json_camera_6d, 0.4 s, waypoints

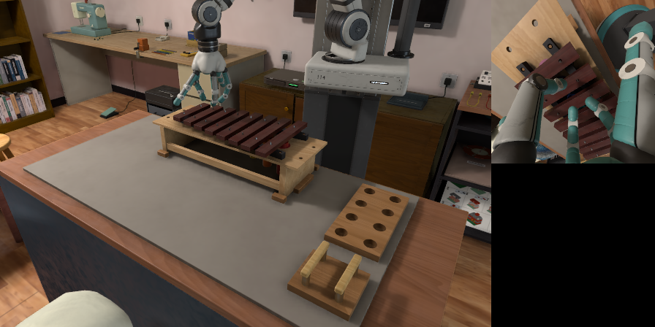R -110 -205 1114, 0 86 50, 82 29 -49, 44, tips 0 -30 147, 109 -35 133, 18 25 147, -18 24 147, -112 -36 130. Base. Camera 571, 0 -87 -50
{"arm": {"position": [-0.110, -0.205, 1.114], "rotation": [0.567, -0.415, 0.712, 0.824, 0.287, -0.489], "gripper": 0.044, "thumb": [0.000, -0.030, 0.147], "index": [0.109, -0.035, 0.133], "middle": [0.018, 0.025, 0.147], "ring": [-0.018, 0.024, 0.147], "little": [-0.112, -0.036, 0.130]}, "base": [0.000, 0.000, 0.000]}

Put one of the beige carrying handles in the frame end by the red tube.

{"arm": {"position": [-0.108, -0.206, 1.114], "rotation": [0.567, -0.415, 0.712, 0.824, 0.287, -0.489], "gripper": 0.044, "thumb": [0.000, -0.030, 0.147], "index": [0.113, -0.037, 0.129], "middle": [0.017, 0.024, 0.146], "ring": [-0.018, 0.024, 0.147], "little": [-0.113, -0.036, 0.130]}, "base": [-0.014, 0.064, 0.000]}
